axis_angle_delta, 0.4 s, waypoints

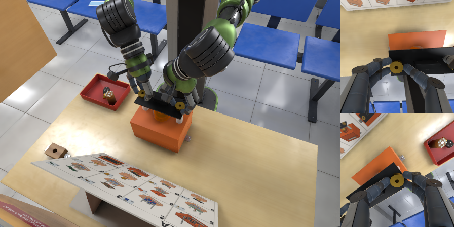R 501 -30 189, -1 -2 -100, -63 -78 2, 26, tips 0 -23 145, 12 20 146, -12 20 147. L 519 94 191, 0 1 -100, -29 -96 -1, 25, tips 0 22 144, 12 -20 146, -12 -21 146. Base. Camera 888 181 693, -54 -17 -82, -28 96 -2

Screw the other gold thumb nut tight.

right position: -0.1 0.1 0.1; rotation: 0.01 0.00 1.00 62.6; gripper: 3.0; thumb: 0.0 -0.1 -0.1; index: 0.0 0.3 0.0; middle: 0.0 0.4 0.0
left position: 0.0 0.1 0.0; rotation: 0.00 0.00 1.00 62.7; gripper: 3.0; thumb: 0.0 0.1 0.0; index: 0.0 -0.3 0.0; middle: 0.0 -0.2 0.0
base: 0.0 0.0 0.0
